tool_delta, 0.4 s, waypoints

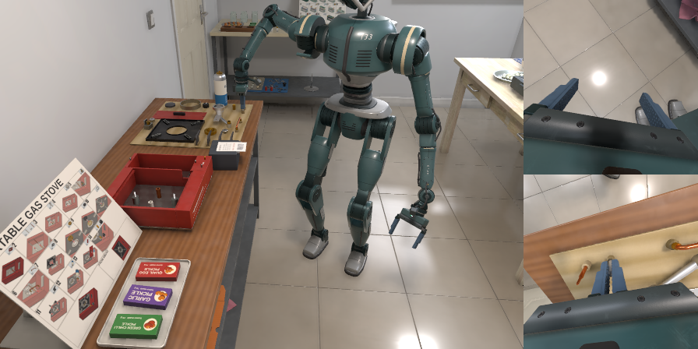R -101 771 1878, 0 100 0, -12 0 -99, 6. L 599 1150 1305, -42 84 -34, -60 2 80, 110. Base. Camera 1618, 0 53 85, 100 1 0

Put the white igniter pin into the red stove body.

R500501486500500500494 L500500500
